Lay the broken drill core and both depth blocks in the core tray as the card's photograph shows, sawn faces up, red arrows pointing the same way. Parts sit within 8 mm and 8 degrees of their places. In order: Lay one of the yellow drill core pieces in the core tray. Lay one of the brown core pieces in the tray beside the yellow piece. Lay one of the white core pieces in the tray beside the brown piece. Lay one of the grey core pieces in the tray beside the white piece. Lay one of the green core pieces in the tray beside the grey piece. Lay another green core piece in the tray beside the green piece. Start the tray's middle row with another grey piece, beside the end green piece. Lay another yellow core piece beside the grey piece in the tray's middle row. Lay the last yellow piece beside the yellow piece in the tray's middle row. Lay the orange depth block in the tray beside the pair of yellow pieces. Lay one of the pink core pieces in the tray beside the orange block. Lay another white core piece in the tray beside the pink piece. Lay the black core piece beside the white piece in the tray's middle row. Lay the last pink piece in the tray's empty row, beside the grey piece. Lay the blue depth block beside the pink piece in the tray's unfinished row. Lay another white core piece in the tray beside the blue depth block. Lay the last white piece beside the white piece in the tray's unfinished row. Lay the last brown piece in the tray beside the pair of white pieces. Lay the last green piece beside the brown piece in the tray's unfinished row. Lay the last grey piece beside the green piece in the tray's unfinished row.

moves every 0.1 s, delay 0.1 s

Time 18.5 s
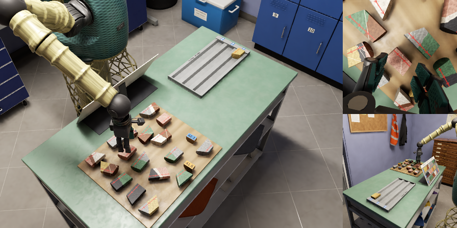C551 R447779436501600501485501401059e362653485

R473506466499506501500e486512493
R478507474499504501500
R485507483499503500500
R493506491
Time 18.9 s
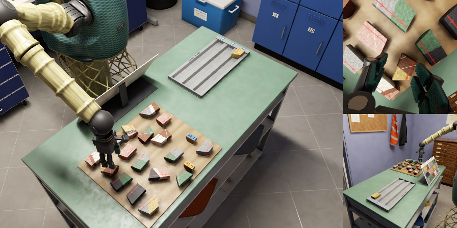C551 R436783422500600501477501403059e357658482

R498502497
hold
hold
hold
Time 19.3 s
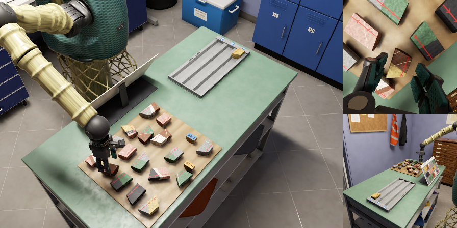C551 R435784421500600500476501403059e357658482

hold
hold
R502499501
R503499502
